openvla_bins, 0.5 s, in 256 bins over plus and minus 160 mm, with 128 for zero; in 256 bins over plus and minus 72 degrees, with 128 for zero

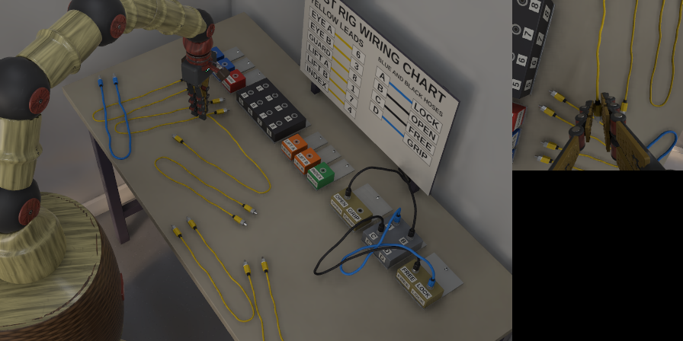R -149 -168 1952, -2 67 74, -56 61 -57, 13. Base. Camera 1502, 1 -63 -78

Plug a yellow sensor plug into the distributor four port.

180 106 116 100 139 84 0 128 128 128
